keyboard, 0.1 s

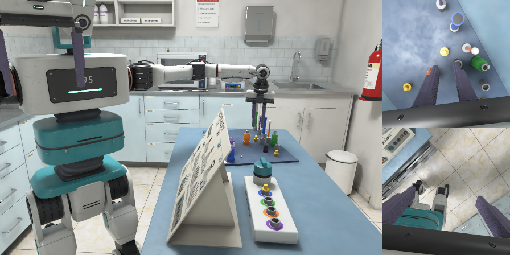R -310 90 593, 0 100 0, -78 0 -62, 128. L 330 384 1293, 2 99 10, 96 0 -27, 30. Base. Camera 495, 0 30 95, 100 -1 0

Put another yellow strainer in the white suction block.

L> d1 f8 w9
